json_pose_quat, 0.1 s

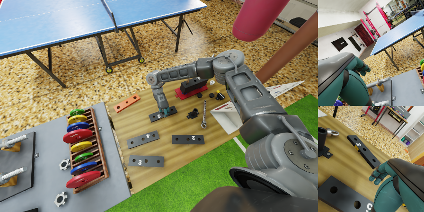R 447 -329 79, 0 0 -100, -93 38 0, 78, tips 15 0 124, 24 93 126, 7 93 126, -10 40 66. L 499 341 366, 39 -1 -92, -92 0 -39, 96, tips 15 12 123, 21 -106 124, 4 -106 125, -13 -107 122. Base. Head -45 60. Camera 207 -47 759, 35 -35 -87, -71 -71 0
{"right": {"position": [0.447, -0.329, 0.079], "rotation": [0.000, -0.557, 0.830, 0.002], "gripper": 0.078, "thumb": [0.015, 0.000, 0.124], "index": [0.024, 0.093, 0.126], "middle": [0.007, 0.093, 0.126], "ring": [-0.010, 0.040, 0.066]}, "left": {"position": [0.499, 0.341, 0.366], "rotation": [0.138, -0.692, 0.694, -0.142], "gripper": 0.096, "thumb": [0.015, 0.012, 0.123], "index": [0.021, -0.106, 0.124], "middle": [0.004, -0.106, 0.125], "ring": [-0.013, -0.107, 0.122]}, "base": [0.000, 0.000, 0.000], "head": [-0.787, 1.048]}

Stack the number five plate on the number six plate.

{"right": {"position": [0.447, -0.329, 0.061], "gripper": 0.075, "thumb": [0.015, 0.006, 0.125], "index": [0.024, 0.091, 0.126], "middle": [0.006, 0.091, 0.126]}, "left": {"position": [0.499, 0.341, 0.367]}, "head": [-0.788, 1.048]}
